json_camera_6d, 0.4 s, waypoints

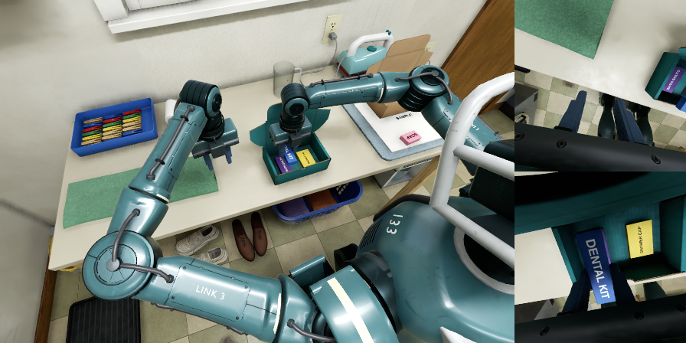R 96 -64 751, 3 54 84, 94 -29 16, 29. L -100 -26 621, 3 53 84, 92 -35 19, 40. Base. Camera 705, -2 -54 -84
{"right": {"position": [0.096, -0.064, 0.751], "rotation": [-0.328, -0.791, 0.517, 0.944, -0.289, 0.157], "gripper": 0.029}, "left": {"position": [-0.100, -0.026, 0.621], "rotation": [-0.401, -0.768, 0.499, 0.916, -0.353, 0.193], "gripper": 0.040}, "base": [0.000, 0.000, 0.000]}

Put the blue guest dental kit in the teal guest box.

{"right": {"position": [0.093, -0.038, 0.803], "rotation": [-0.328, -0.790, 0.517, 0.944, -0.290, 0.157], "gripper": 0.024}, "left": {"position": [-0.100, -0.026, 0.621], "rotation": [-0.401, -0.768, 0.500, 0.916, -0.352, 0.193], "gripper": 0.040}, "base": [0.000, 0.000, 0.000]}
